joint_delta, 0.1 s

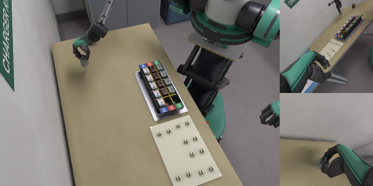R joints 100 74 -99 99 51 -90 102, 513 -491 904, 1 -3 -100, 25 -97 3, 22, tips 15 28 124, 24 65 125, 7 65 126, -10 41 57, -22 42 52. L joints 59 107 -48 115 130 -60 -48, 402 371 1005, 3 -4 -100, -62 78 -5, 13, tips 15 -33 124, 24 -61 126, 6 -61 125, -10 -41 66, -22 -39 60. Torso joints 222. Base. Camera 1029 246 1751, -48 -35 -80, -60 80 0

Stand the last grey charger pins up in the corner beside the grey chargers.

R524495489586511462530485t501512497i499495499m499494498r500500500l500500500 L502501503500501497501501m500500500r500500499l500500500 T497 B500500500
